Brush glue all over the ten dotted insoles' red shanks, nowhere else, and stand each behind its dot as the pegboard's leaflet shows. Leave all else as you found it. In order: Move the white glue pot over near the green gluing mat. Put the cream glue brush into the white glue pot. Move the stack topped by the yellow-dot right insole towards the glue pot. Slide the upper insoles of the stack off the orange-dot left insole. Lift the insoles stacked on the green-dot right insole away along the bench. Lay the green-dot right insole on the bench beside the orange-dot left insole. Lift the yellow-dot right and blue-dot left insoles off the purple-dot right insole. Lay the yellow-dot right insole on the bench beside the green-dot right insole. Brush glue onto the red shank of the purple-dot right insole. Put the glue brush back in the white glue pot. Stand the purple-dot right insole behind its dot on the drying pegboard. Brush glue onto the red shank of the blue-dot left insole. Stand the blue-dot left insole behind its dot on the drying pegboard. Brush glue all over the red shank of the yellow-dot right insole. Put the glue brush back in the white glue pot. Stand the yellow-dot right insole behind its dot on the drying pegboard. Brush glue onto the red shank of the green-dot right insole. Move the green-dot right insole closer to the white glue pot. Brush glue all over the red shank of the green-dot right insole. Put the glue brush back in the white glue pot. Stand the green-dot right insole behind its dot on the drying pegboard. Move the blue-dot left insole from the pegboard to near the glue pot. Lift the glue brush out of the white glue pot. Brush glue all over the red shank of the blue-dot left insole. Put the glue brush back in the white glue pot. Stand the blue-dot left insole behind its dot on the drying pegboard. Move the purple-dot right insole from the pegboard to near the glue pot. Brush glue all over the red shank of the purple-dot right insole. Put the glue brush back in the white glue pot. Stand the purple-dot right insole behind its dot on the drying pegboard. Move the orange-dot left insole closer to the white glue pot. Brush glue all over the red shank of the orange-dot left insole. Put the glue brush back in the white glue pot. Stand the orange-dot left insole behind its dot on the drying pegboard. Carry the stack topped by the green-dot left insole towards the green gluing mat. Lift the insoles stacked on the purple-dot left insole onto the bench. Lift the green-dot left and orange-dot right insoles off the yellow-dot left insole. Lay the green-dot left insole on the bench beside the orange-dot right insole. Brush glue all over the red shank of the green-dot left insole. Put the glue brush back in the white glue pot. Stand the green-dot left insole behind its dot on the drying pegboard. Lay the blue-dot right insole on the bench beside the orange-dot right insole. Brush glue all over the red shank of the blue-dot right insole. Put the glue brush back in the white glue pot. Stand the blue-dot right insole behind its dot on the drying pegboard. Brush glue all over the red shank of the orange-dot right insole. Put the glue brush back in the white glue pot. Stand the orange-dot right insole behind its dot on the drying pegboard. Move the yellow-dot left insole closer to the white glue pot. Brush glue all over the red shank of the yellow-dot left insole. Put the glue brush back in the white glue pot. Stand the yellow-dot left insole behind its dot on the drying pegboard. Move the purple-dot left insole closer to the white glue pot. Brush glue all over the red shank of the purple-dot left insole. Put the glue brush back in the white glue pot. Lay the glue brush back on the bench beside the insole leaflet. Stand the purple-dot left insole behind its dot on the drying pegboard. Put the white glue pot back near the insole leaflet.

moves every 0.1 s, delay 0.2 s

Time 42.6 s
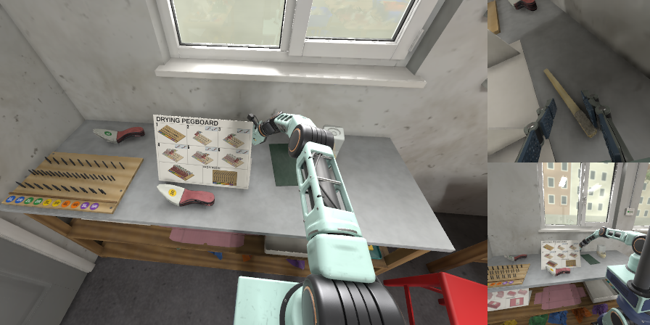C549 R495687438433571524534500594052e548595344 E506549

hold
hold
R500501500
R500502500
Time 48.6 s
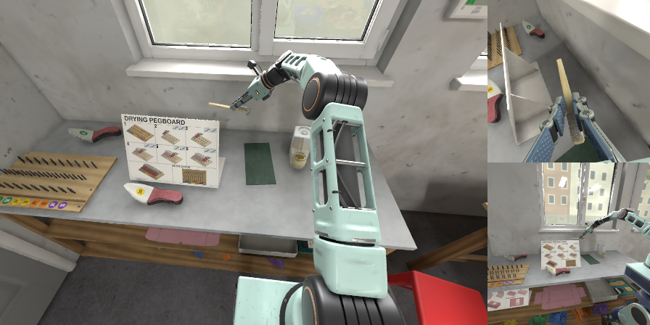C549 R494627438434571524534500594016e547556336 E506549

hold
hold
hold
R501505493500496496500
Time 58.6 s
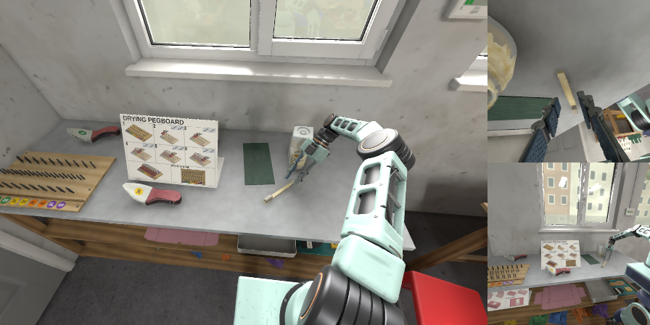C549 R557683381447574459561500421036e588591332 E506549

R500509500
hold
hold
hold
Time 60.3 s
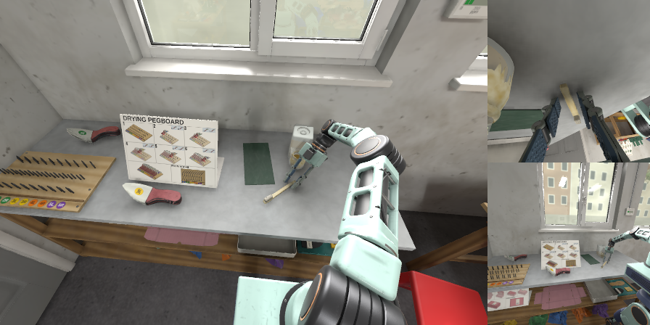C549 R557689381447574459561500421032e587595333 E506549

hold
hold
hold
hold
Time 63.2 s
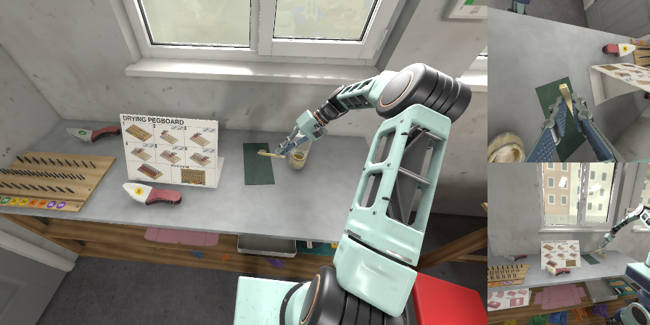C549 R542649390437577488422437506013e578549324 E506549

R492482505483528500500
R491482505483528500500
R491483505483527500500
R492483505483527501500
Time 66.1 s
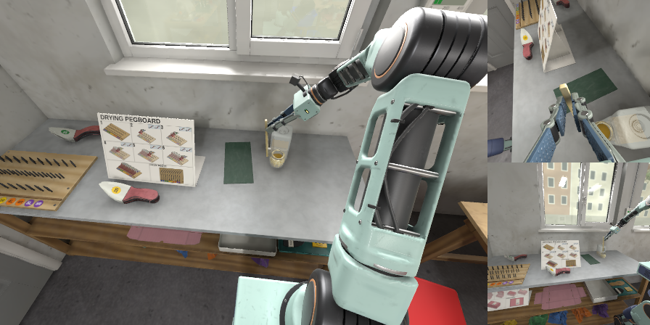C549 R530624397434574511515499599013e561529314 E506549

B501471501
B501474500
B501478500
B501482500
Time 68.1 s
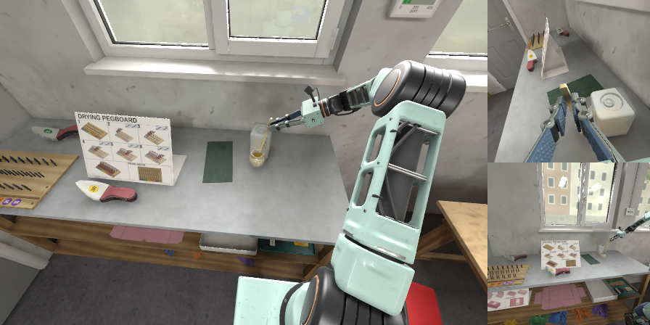C549 R534631407415551513516501599013e576551326 E506549

R498524501501501502500
R499523500501500503500
R500522500501500504500
R502522500501500506500
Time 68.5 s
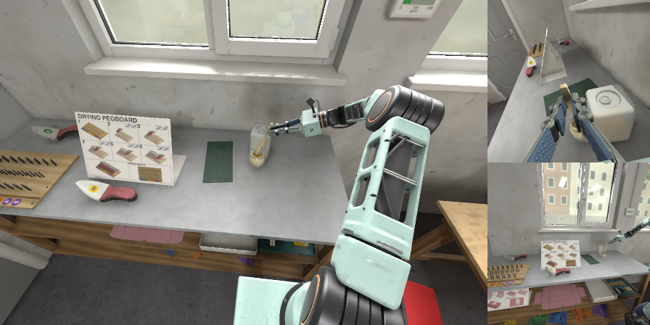C549 R534640411410541515517500599013e581562330 E506549

R502521500501500506500
R503518500501501506500
R504515499501501507500
R506512498501500508500
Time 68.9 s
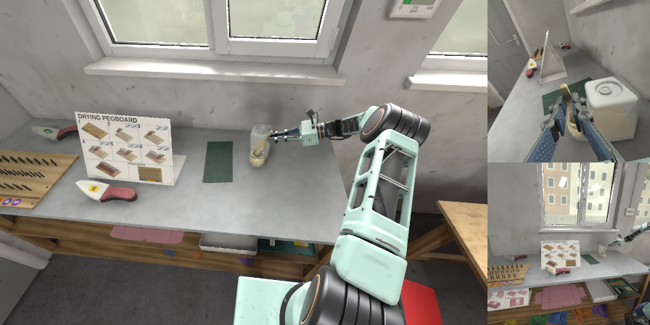C549 R535651411407533515516500599013e584574332 E506549

R507511499502500508500
R507510499502500507500
R507509498501500507500
R506509499501500507500
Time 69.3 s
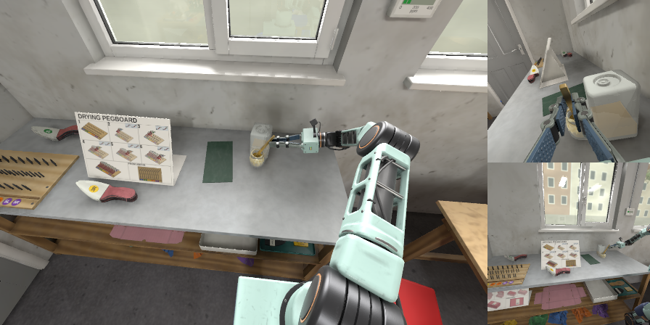C549 R537657411404522516517500599013e587586332 E506549

R505508499501500506500
hold
R500501500500500501527
hold
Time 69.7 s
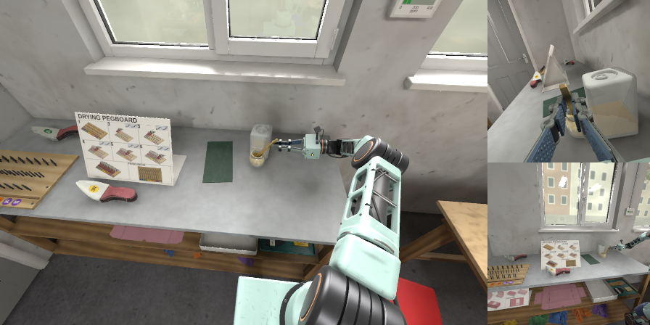C549 R540660410402512516516501599013e589598332 E506549

hold
hold
hold
hold
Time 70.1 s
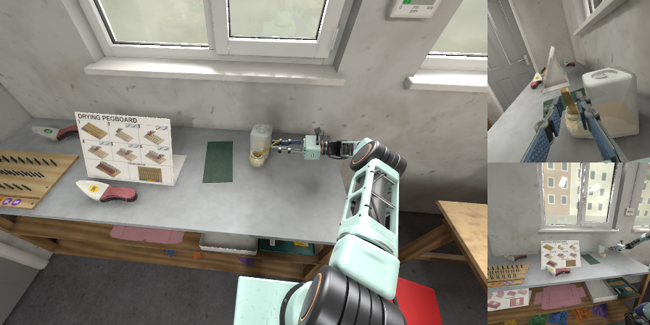C549 R540661410402511516516501599034e588599332 E506549

hold
hold
R502500499
R509499498
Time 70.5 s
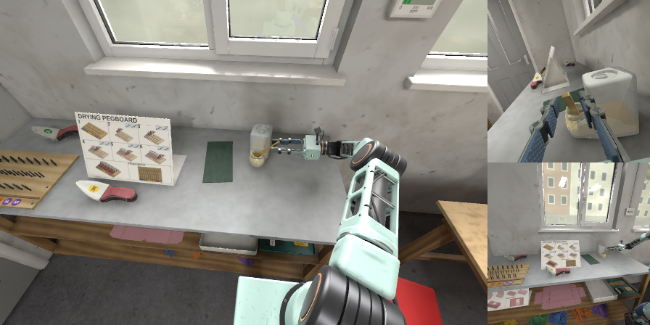C549 R540661410402511516516501599040e588599332 E506549

R517495497
R520480499
R518464504500500500534
R510449507
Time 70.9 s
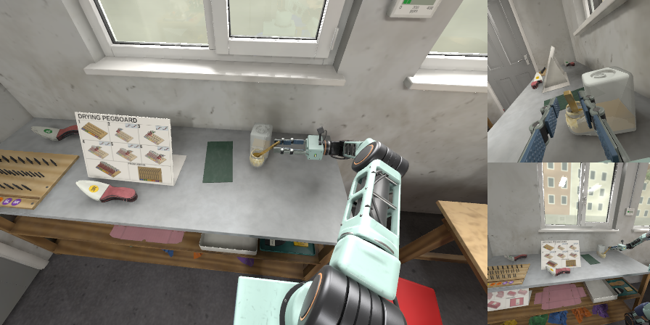C549 R544660409402511516516501599040e590599331 E506549

R503442510500500499500
R498437511500500498500
R495438509500500498500
R490438507500500496500
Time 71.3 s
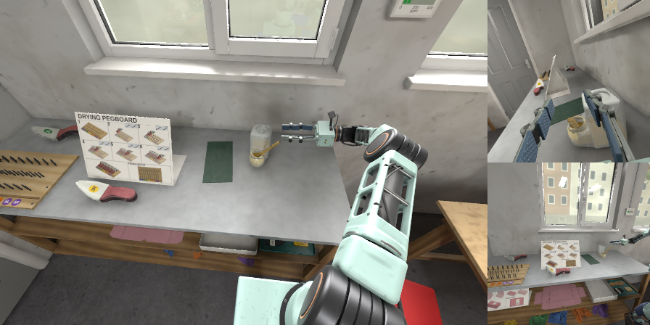C549 R549643412402511516517501599060e592586330 E506549

R485440504499500493500
R476444499498500490500
R467449494498500486500
R459455489498499482500
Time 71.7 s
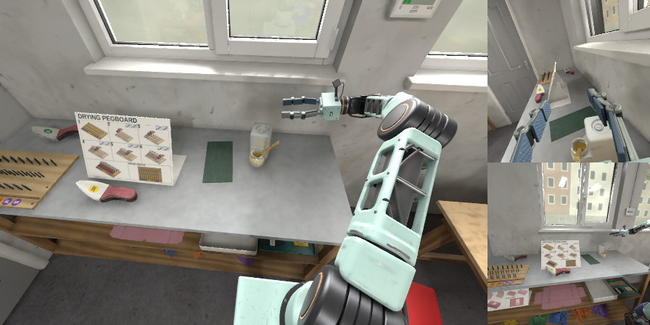C549 R545612416403519517517500599074e588564327 E506549

R453463484497499480500
R449475480496500478500
R447484477496500476500
R446496474497499476500
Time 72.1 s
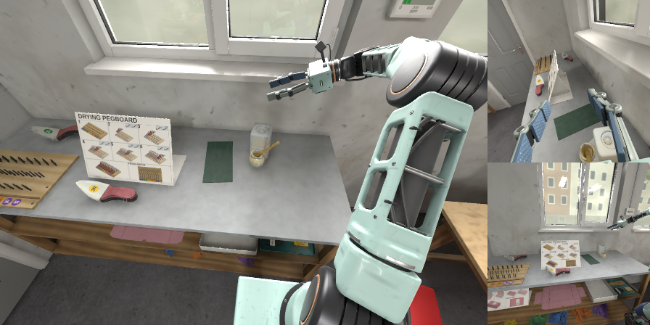C549 R527592411411543515516499599074e573537317 E506549

R447508473497499476500
R450519473496499478500
R453526473496499479500
R456533473497500481500
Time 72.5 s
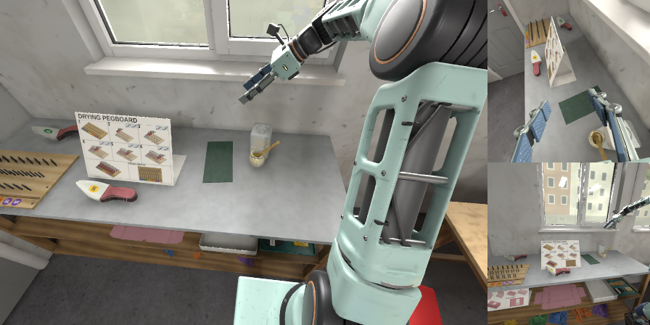C549 R504590399433573512515498599074e552520305 E506549

R458537472497500482500
R463540473497499483500
R464544475498499484500
R466547476498500486500
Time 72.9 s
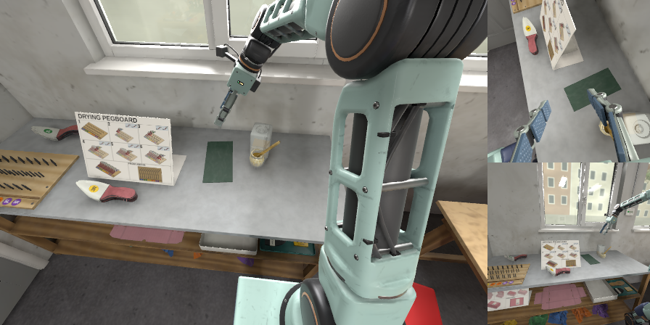C549 R484604386457590507514499599074e537516300 E506549

R467548475497500487500
R470548476498499487500
R471551476498499488500
R474552478498500489500
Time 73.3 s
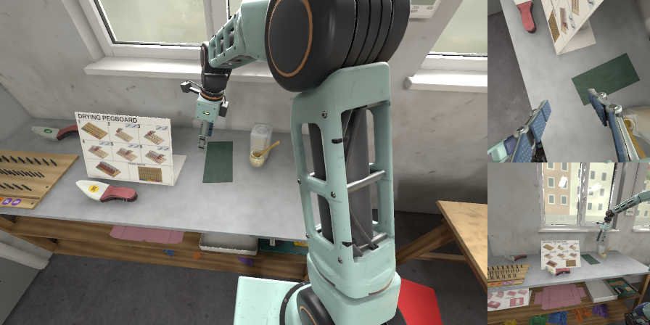C549 R470625375478598504513499599074e523520301 E506549

R476553478499500490500
R478552480499500492500
R481550481499500493500
R486538486499500495500
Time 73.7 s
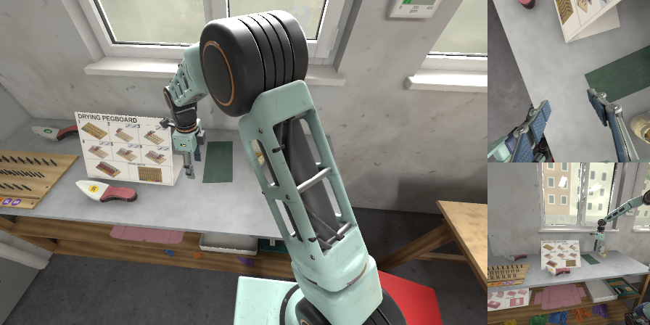C549 R458648364496600501512500599074e506530305 E506549

R492523491500499497500
R497510497
R499503499500500500500
R500500500
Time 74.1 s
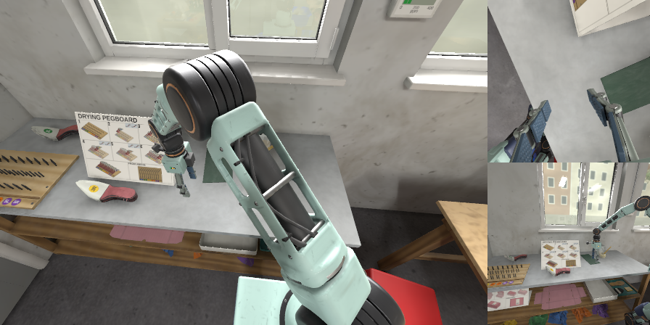C549 R452665358504600499511500599074e495539306 E506549

hold
hold
B500502500
B500506500
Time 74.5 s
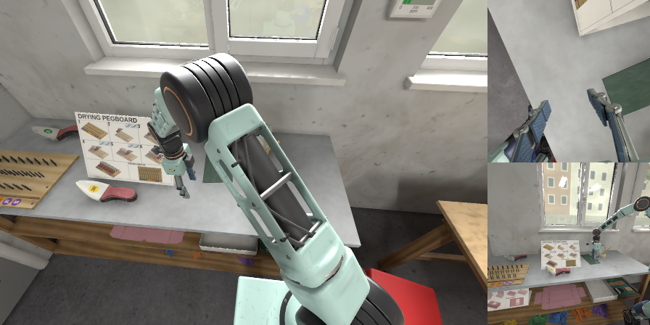C549 R452665358505600499511500599074e494540307 E506549

B500510500
B500514500
B500517500
B500520500
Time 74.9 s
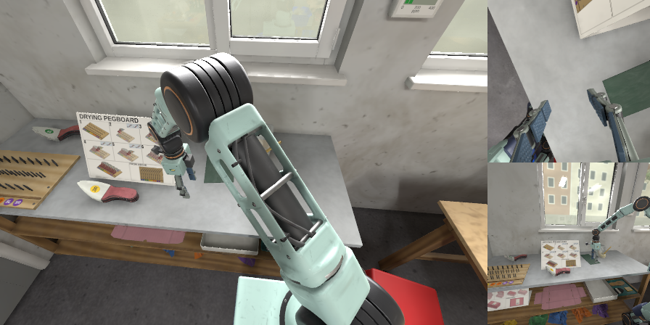C549 R452665358504600499511500599074e494540307 E506549

B500524500
B500527500
B499529500
B499531500
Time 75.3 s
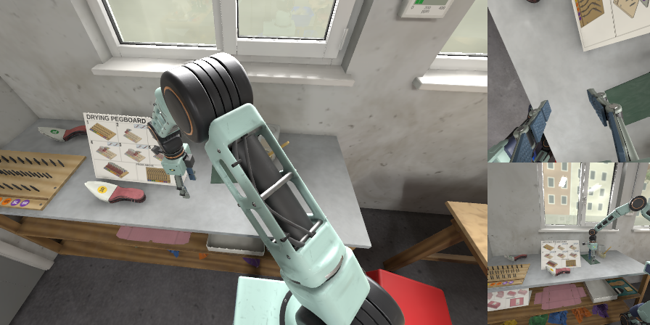C549 R452665358504600499511500599074e494540307 E506549

B500533500
B500535501
B500537501
B500537500
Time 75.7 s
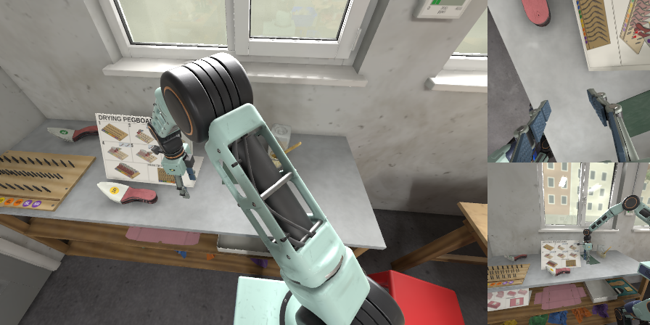C549 R452665358504600499511500599074e494540307 E506549

B500537500
B499538500
B499537500
B500536500
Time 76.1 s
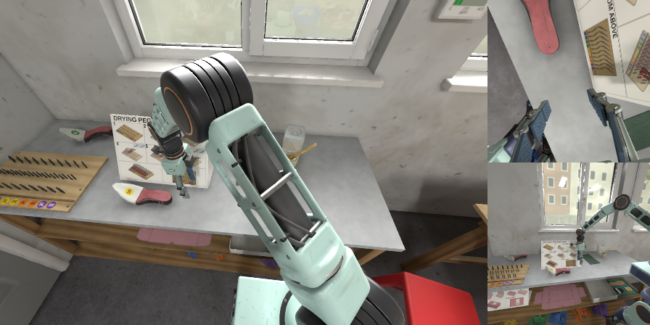C549 R452665358504600499511500599074e494540307 E506549

B500536500
B500534500
B500532500
B500529500
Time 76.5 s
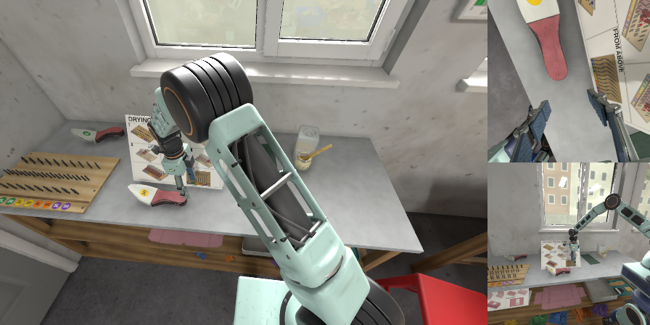C549 R452665358504600499511500599074e494540307 E506549

B500527500
B500524500
B500521501
B499518501
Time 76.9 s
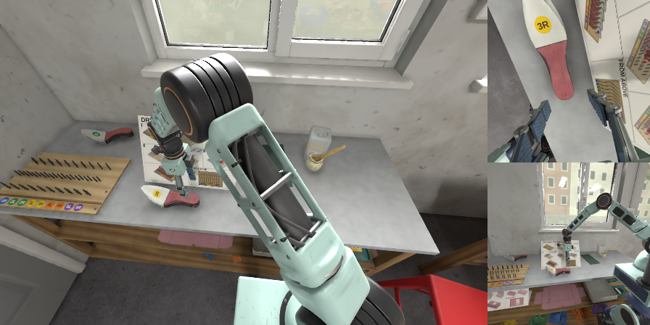C549 R452665358505600499511500599074e494540307 E506549

B499514500
B500510499
B500506500
hold
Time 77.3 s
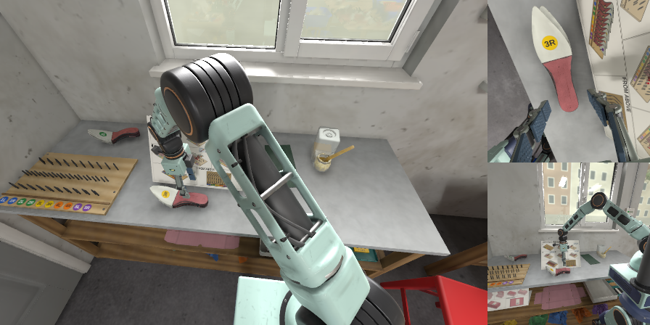C549 R452665358505600499511500599074e494540307 E506549

hold
hold
hold
hold
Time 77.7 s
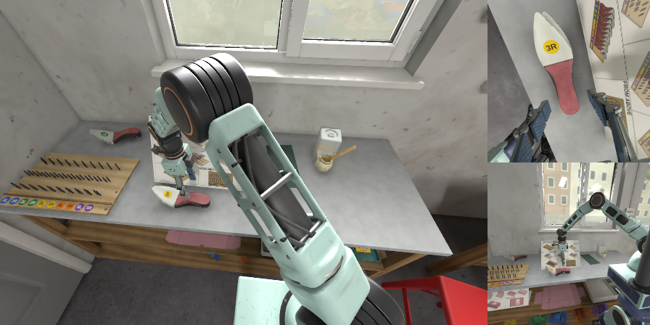C549 R452665358505600499511500599074e494540307 E506549

R500507498
R501514497
R501521496
R501525495
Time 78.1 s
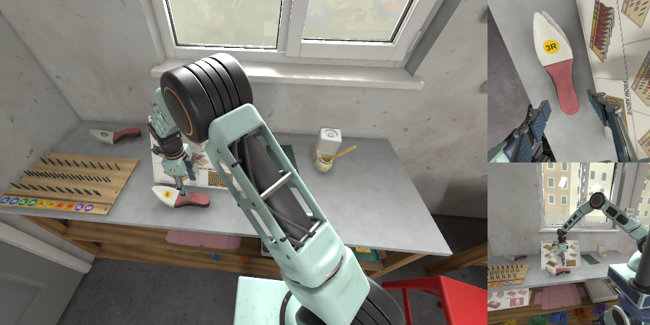C549 R452666357504600499511500599074e494540307 E506549

R500525496
R500523499
R500523500
R500522500
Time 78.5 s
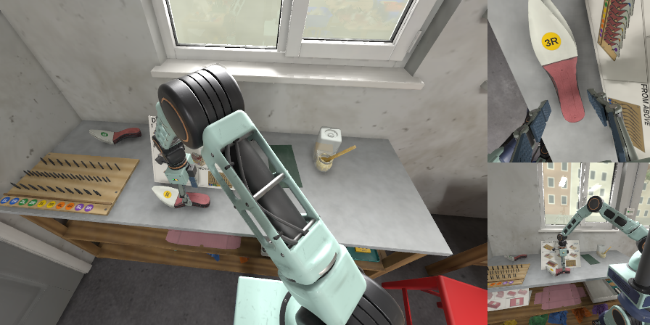C549 R452677355505600499511500599074e491545309 E506549

R500519500
R500515500
R500508500
hold
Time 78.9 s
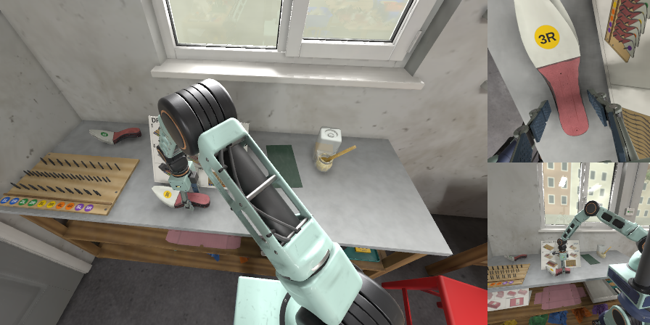C549 R452686355505600499511500599074e488551311 E506549

R500500500
R500500500500500500460
hold
hold
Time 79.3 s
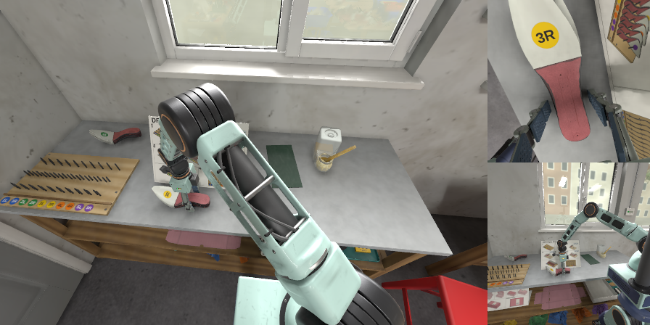C549 R452688355505600499511500599074e488552312 E506549

hold
hold
hold
hold
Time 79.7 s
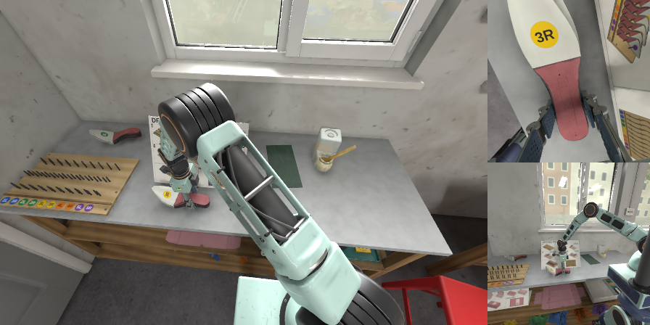C549 R452688355505600499511500599046e488552312 E506549

hold
hold
hold
R500492500
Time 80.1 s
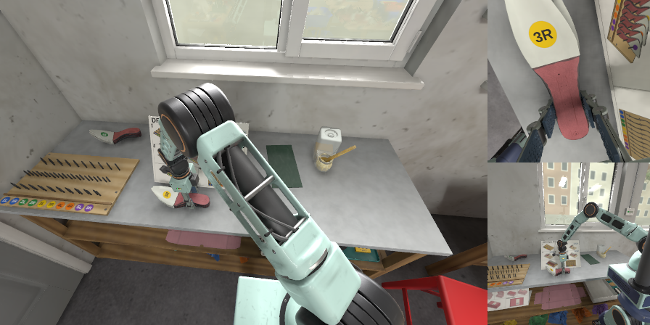C549 R452688355505600499511500599045e488552312 E506549

R501484499500499500500
R509481491500493501500
R519484482500485501500
R529491478500477501500
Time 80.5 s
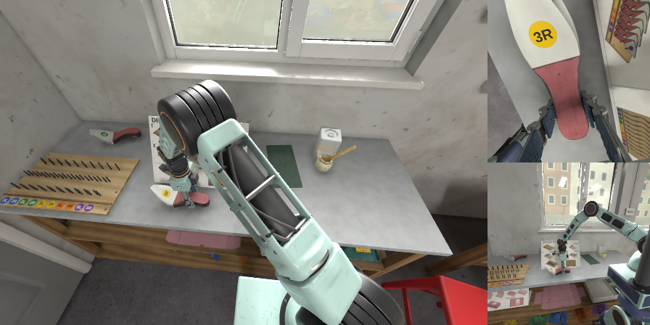C549 R453685355505600499511500599045e489550311 E506549

R537497478499471500500
R542500481499468500500
R543500486499467500500e532484507
R543499491499468500500e533488509
